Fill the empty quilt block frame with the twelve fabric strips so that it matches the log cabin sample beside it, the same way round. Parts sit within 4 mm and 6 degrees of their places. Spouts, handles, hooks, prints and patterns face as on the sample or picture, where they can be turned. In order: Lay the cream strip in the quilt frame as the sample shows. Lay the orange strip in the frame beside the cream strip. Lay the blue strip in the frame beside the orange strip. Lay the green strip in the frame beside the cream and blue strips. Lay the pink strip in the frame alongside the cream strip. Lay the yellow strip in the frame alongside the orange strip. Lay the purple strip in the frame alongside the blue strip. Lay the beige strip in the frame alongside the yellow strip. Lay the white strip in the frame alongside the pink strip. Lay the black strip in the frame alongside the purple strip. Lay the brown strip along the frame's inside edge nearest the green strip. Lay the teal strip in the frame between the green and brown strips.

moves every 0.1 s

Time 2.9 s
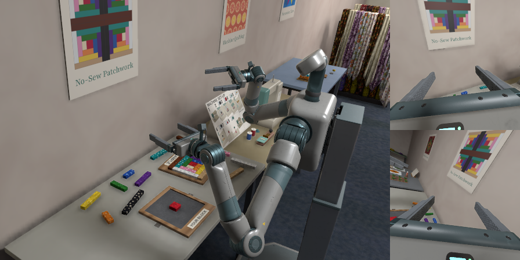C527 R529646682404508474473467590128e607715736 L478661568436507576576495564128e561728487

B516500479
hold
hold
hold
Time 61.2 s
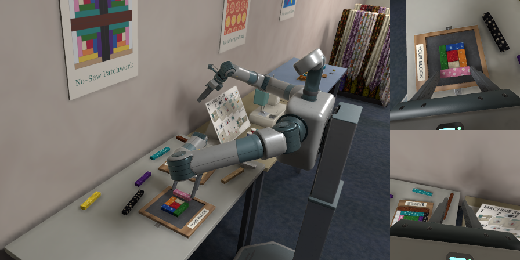C527 R524699742451582529550500586045e624675764 L502761595477591466416499555096e499684537

hold
hold
L501499500
L501499501
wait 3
L502503499500499500500
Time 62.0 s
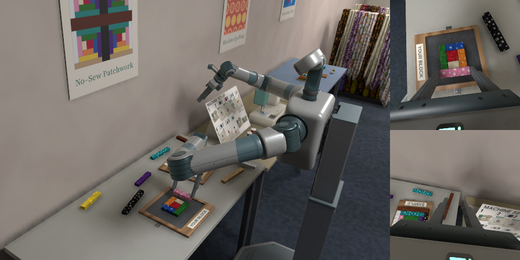C527 R524699743451582529550500586045e624675764 L502761595477591466416499555096e499684537

L503507498e500501501
L503513498
L502515499
L501515499501500499500
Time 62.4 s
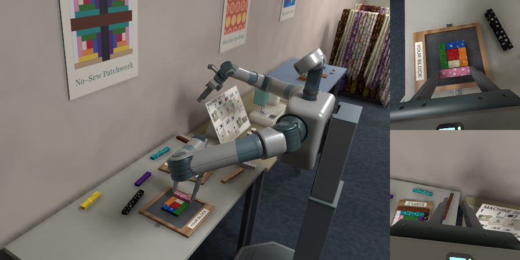C527 R524699742451582529550500586045e624675764 L503765595477591466416499554096e499685537

L500511499
L500507499501500500500
L500504498
hold
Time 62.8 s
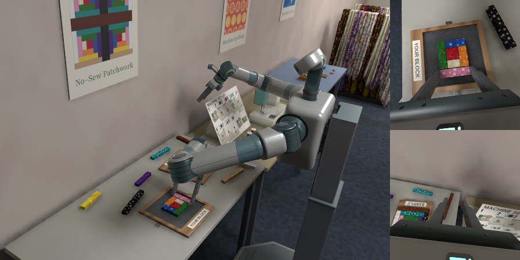C527 R524699742451582529550500586045e625675764 L503768595477591466416499554096e500686537

hold
hold
hold
L501499500500500500510
L501499500500500500507
